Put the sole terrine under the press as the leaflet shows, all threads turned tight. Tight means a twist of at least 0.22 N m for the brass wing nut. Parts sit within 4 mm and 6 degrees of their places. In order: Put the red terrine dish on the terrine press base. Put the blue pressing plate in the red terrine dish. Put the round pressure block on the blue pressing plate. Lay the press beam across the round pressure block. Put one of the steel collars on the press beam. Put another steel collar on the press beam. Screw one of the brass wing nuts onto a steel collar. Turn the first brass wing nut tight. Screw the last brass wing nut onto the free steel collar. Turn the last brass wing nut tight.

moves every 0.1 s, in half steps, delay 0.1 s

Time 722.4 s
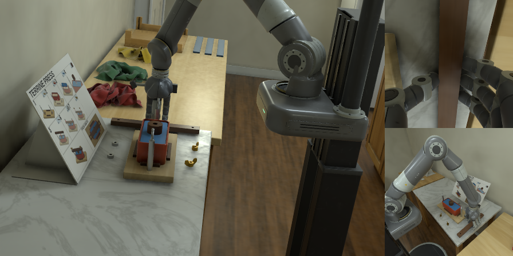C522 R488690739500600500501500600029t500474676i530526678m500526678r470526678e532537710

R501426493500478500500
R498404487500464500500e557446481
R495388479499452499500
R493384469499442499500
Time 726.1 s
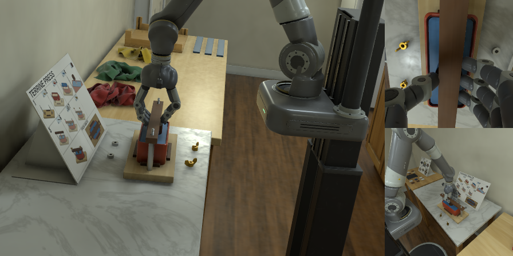C522 R489662677500600500400500501029t500474676i530526678m500526678r470526678e551517688

R500500500t500511497i500495499r500495499
Rt500501502i500505501m500503502r500505501
Rt500476508i500544505m500522506r500544505
Rt500452506i500579492m500544506r500579492
Rt500440498i500585478m500553499r500585478
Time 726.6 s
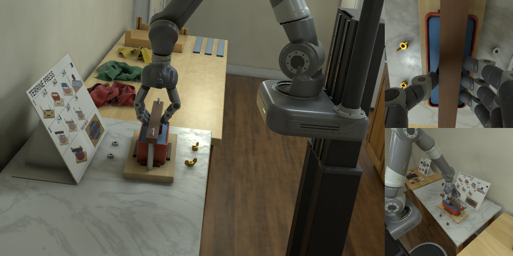C522 R489662677500600500400500501051t500464681i530550684m500538683r470550684e551517688

Rt500453493m500539495
Rt500474493m500525493
Rt500488496i500510492m500512496r500510492
Rt500494498r500505496
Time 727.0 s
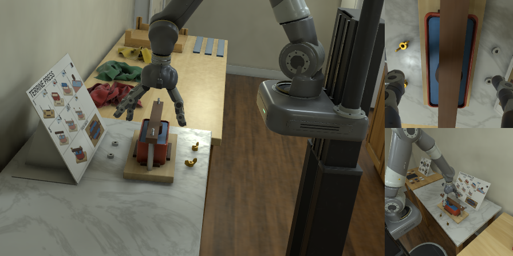C522 R489662677500600500400500501152t500412678i530621660m500587679r470621660e551517688

R500498500t500501499m500497500
R500492500t500510499m500488500
R500484500
R501476501499496499500t500510499m500490499
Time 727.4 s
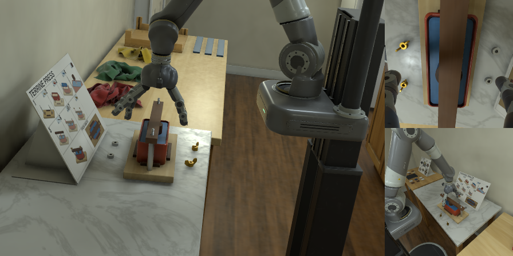C522 R489661677500600500400500501142t500416677i530624657m500581679r470625657e552516688

R500472503499494499500t500508499m500490499
R492478503500490500500t500507500m500489500
R480484504500486500500t500507500m500488500
R466490502501480499500t500507500m500488500
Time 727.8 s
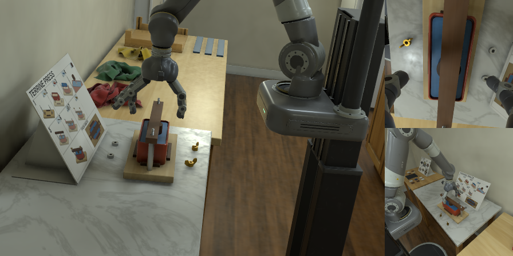C522 R488656678500600500400500495120t500425676i530624657m500568678r470625657e554515688

R456496501500474497500t500507500m500488500
R450500499499468499500t500508499m500488500
R449500497500462500500t500508499m500488500
R449500494501458499500t500509500m500488496
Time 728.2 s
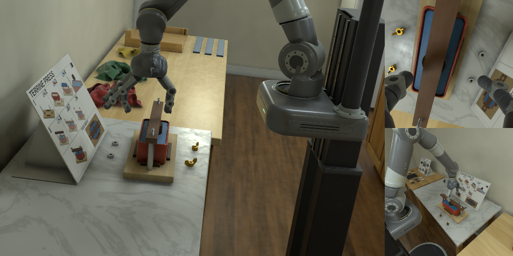C522 R478655678502600499404501473097t500433676i530624657m500554678r470625657e547519691

R449504492499456499500t500509500m500488490
R451514491499454499500t500510500m500487483
R458522492499454499500t500510500m500489486
R468532491499454499500t500510500m500496493
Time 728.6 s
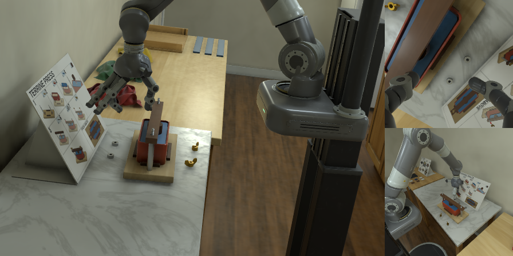C522 R467657677504600500419503441070t500443676i530624657m500536665r470625657e538526695

R474540490500454500500t500512493m500497498
R480546493499454499500t500512488
R487548494499454499500t500512484
R488550495497454500500t500509489
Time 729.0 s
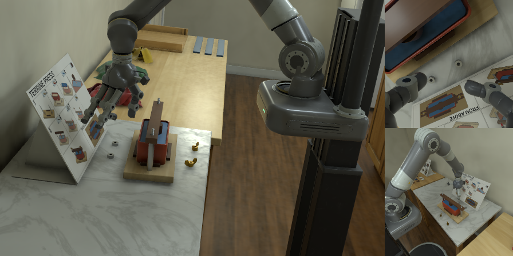C522 R462667675506600500446503416051t500458668i530624657m500532661r470625657e529535698

R488550492497454500500t500503500i500498502m500496498r500498501
R487552494499456499500t500496504i500501499m500500499r500500499
R485554492499458499500t500499499m500501500r500501499
R488554492497464500500t500502495i500501499
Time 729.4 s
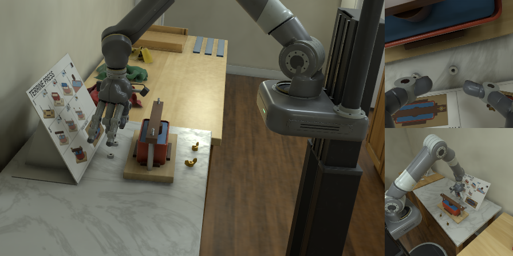C522 R459678673507600500479502402045t500462663i530624658m500531659r470623658e521544700

R488548492497470500500t500501498m500498500r500500501
R491540495500476500500t500503500i500495505m500493498r500494505
R493534496499484501500t500500499i500500501m500499500r500499500
R497524497499492501500t500502498i500501499m500503501r500501499
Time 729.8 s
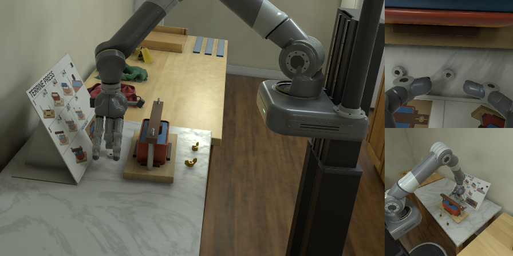C522 R456689672508600501501500400040t500464660i530623659m500528659r470622659e516552701

R497514500
R497506500
R500502500500500500500i500503497
hold
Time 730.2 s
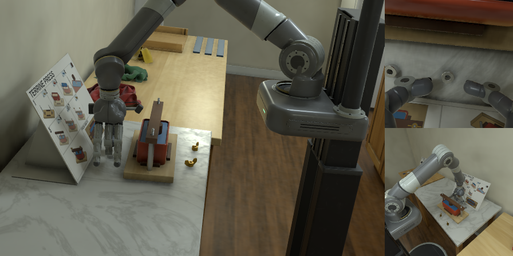C522 R456692672507600500503500400043t500465658i530622660m500532660r470625657e515553701

Ri500504496
R500500500t500506500i500503497m500496500
R500512500m500495500e498510506
R500524500t500506500m500495500e492518506
R500524500t500504500m500495500
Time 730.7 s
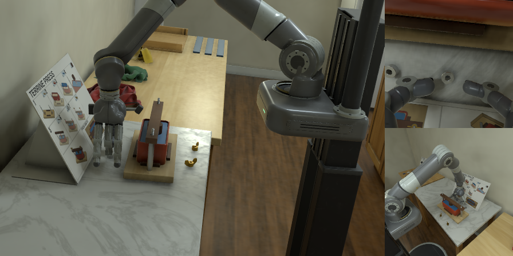C522 R456694672507600500503500400035t500470658i530621660m500528660r470625657e514555701

R500516500t500503500m500495500
R501508499t500503500m500495500
Rm500495500
Rt500503499m500495500
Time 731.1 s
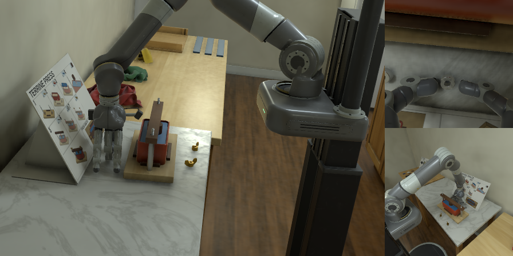C522 R456697671507600500503500400026t500473658i530621660m500523660r470625657e513557701

Rt500504499m500495500
Rm500495500
Rt500504500m500495500
Rt500504500m500495500
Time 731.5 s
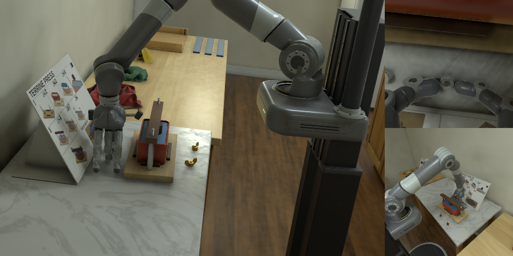C522 R456697671507600500503500400017t500477658i530621660m500517660r470625657e513557701

Rt500501500m500498500
R500498500t500501499i500503498m500497498r500498501
R501488499t500502498i500499501m500495497r500493506
R504472496i500495504r500493506
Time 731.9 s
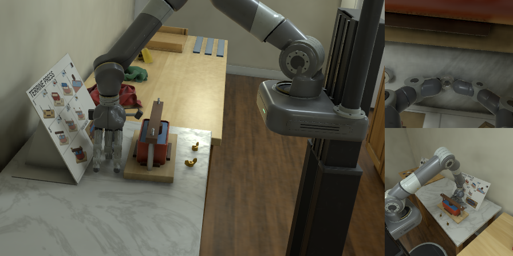C522 R456696671507600500503500400014t500478658i530622659m500515660r470623658e513556701

R508450485500498500500t500504498i500492506m500494497r500492506
R513432477500494500500i500492506m500494498r500492506
R519414466500490500500i500492506r500492506
R526402459500486500500i500492505r500492505
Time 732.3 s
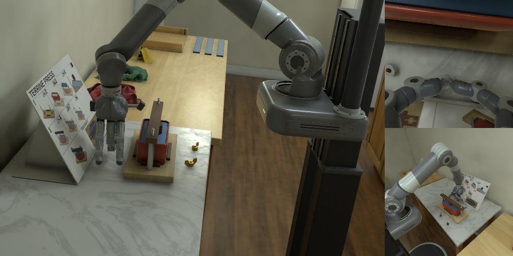C522 R458684667507600500507500400014t500477658i530614666m500515660r470614666e520545699

R536400454501482499500i500493504r500492505
R541406451500482497500r500492505
R548426452500486497500i500495503r500493504
R556446456500492497500i500494503
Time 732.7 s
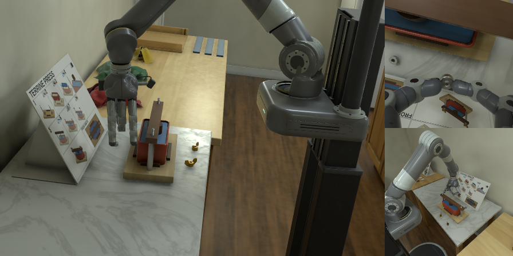C522 R466662657506600501519500402014t500478658i530606671m500515661r470604672e531531694

R567462455500496497500e542462486
R577472453e542464486
R570480461
R558486468
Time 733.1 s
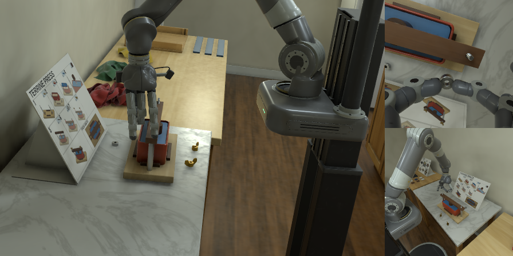C522 R482654647507600502522500402014t500478658i530600674m500515661r470601673e541523690

R537498479
R518506489
hold
hold
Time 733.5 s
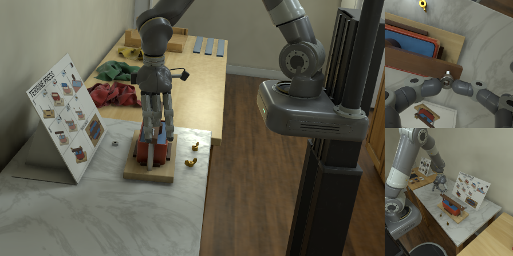C522 R488654643507600502522500402014t500478658i530600674m500515661r470601673e543521689

R500500500
hold
hold
R500502500
R501506499
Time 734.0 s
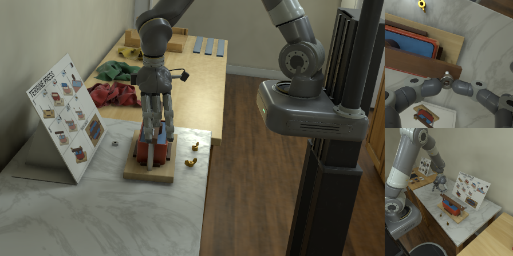C522 R488654643508600502522500402014t500478658i530600674m500515661r470601673e542522689

R501510499
R500516500
R500524500
R500526500
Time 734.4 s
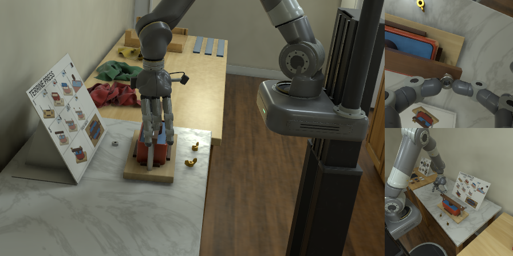C522 R489658643508600502522500402014t500478658i530600674m500515661r470601673e540523689

R500520500
R500510500499498501500
R501504501
hold
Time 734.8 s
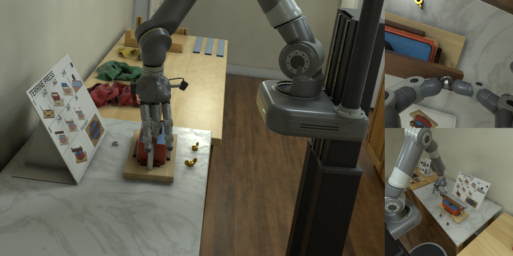C522 R489661643507600501523499403014t500477658i530600674m500515661r470601673e538524689

R500500500
hold
Rt500503499m500496498
Rt500501499m500499499
Rt500499500m500501500
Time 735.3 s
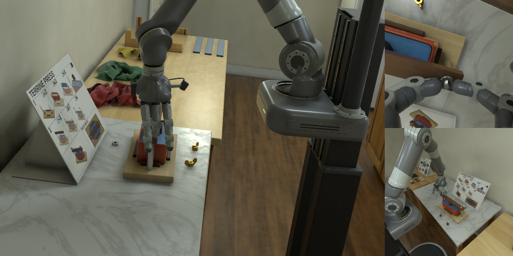C522 R489661643507600501523499403014t500477658i530600674m500515660r470601673e538524689

Rt500498500m500502500
Rt500496500m500504500
Rt500493500i500506497m500509500r500506497
Rt500490500i500514492m500514500r500514491
Rt500493500i500518488r500516490
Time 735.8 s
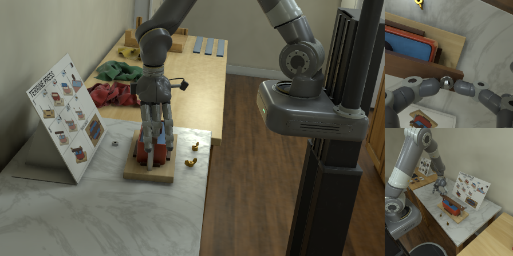C522 R489661643507600501523500403025t500473658i530603672m500521660r470604672e538524689

Rt500496500i500516489r500515489
Rt500499500i500511491r500511491
Ri500506495r500507494
Ri500502498r500505496
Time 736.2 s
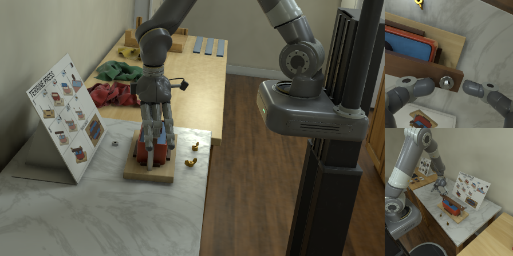C522 R489661643507600501523499403039t500467658i530622660m500530661r470621660e538524689

R500498500i500503497
R500488500
R499476501i500505496
R496462510500502500500i500503497
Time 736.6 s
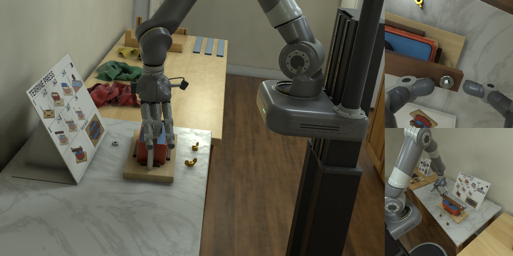C522 R488659643507600501523499403040t500467658i530619662m500530661r470625657e540523689

R490458520
R478468537500502500500i500505496
R462486552500504500500i500503497
R449508567501508499500
